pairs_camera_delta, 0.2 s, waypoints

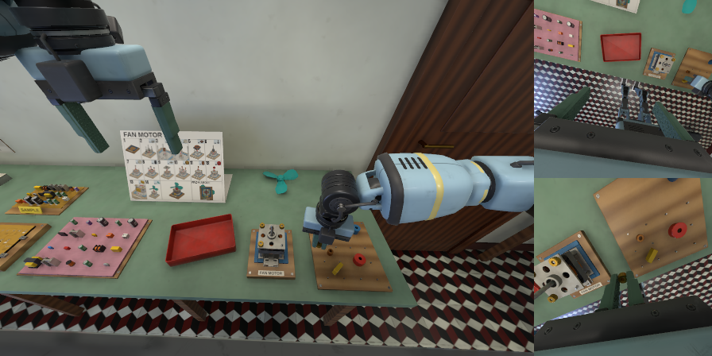R 148 184 502, 0 75 66, 97 17 -20, 14. L -201 -52 274, 0 74 67, 100 2 -2, 110. Base. Head 2 42. Camera 607, 0 -74 -67

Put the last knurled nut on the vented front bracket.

R: position x=-30 y=-7 z=-7 rotation rx=+0.0 ry=-18.2 rz=-16.4 grip=-3 | L: position x=+0 y=-1 z=+0 rotation rx=+0.1 ry=+0.0 rz=+0.0 | base forward=+0 left=+0 turn_left=+0.0
